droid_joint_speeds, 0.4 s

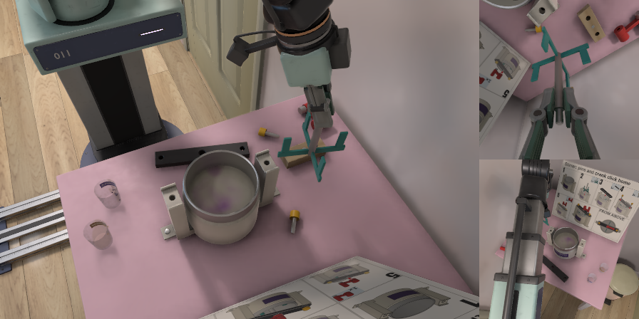R joints -22 109 72 70 11 -91 151, 626 274 1072, 22 29 -93, -79 61 0, 12. Torso joints 594. Camera 892 12 1479, -49 24 -84, 41 91 3

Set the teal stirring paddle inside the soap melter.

[0.38, 0.05, -0.043, -0.042, 0.11, -0.13, -0.33, 1.00, 0.000]
